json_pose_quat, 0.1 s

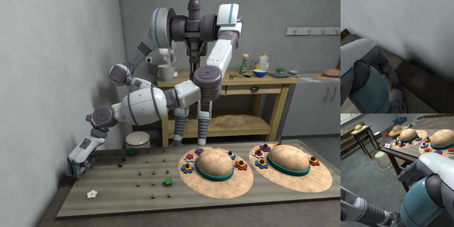R 222 -175 202, -69 37 -62, 51 86 -4, 119, tips 21 -14 152, 30 130 154, 6 130 155. L 769 -282 15, 2 -14 -99, -99 11 -3, 2, tips 24 -40 132, 27 -72 135, 9 -54 88. Base. Camera 1189 247 541, -86 -30 -41, -32 95 -1
{"right": {"position": [0.222, -0.175, 0.202], "rotation": [0.425, -0.246, -0.866, -0.095], "gripper": 0.119, "thumb": [0.021, -0.014, 0.152], "index": [0.030, 0.130, 0.154], "middle": [0.006, 0.130, 0.155]}, "left": {"position": [0.769, -0.282, 0.015], "rotation": [0.039, 0.666, -0.742, 0.059], "gripper": 0.002, "thumb": [0.024, -0.040, 0.132], "index": [0.027, -0.072, 0.135], "middle": [0.009, -0.054, 0.088]}, "base": [0.000, 0.000, 0.000]}

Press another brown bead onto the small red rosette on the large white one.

{"left": {"position": [0.769, -0.282, 0.016], "gripper": 0.000, "thumb": [0.024, -0.045, 0.131], "index": [0.028, -0.066, 0.133], "middle": [0.009, -0.054, 0.085]}}
